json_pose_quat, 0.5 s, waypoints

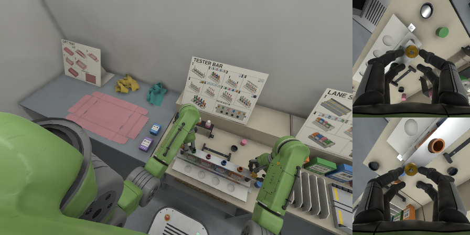R 456 -238 141, 0 0 -100, 69 73 0, 29, tips 18 -23 147, 18 22 147, -18 21 146, -18 -22 146. L 458 130 142, 0 0 -100, 75 66 0, 30, tips 19 23 146, 18 -23 147, -18 -21 147, -18 21 146. Base. Camera 102 29 859, 55 24 -80, 40 -92 0
{"right": {"position": [0.456, -0.238, 0.141], "rotation": [0.001, -0.370, -0.929, -0.002], "gripper": 0.029, "thumb": [0.018, -0.023, 0.147], "index": [0.018, 0.022, 0.147], "middle": [-0.018, 0.021, 0.146], "ring": [-0.018, -0.022, 0.146]}, "left": {"position": [0.458, 0.130, 0.142], "rotation": [0.000, -0.411, -0.912, 0.002], "gripper": 0.030, "thumb": [0.019, 0.023, 0.146], "index": [0.018, -0.023, 0.147], "middle": [-0.018, -0.021, 0.147], "ring": [-0.018, 0.021, 0.146]}, "base": [0.000, 0.000, 0.000]}

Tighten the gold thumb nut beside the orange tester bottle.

{"right": {"position": [0.459, -0.220, 0.141], "rotation": [0.000, 0.184, -0.983, 0.001], "thumb": [0.018, -0.022, 0.147], "middle": [-0.018, 0.022, 0.146], "ring": [-0.018, -0.023, 0.146]}, "left": {"position": [0.463, 0.148, 0.142], "rotation": [0.001, 0.136, -0.991, 0.002], "gripper": 0.029, "thumb": [0.018, 0.022, 0.147], "middle": [-0.018, -0.022, 0.147], "ring": [-0.018, 0.021, 0.147]}}
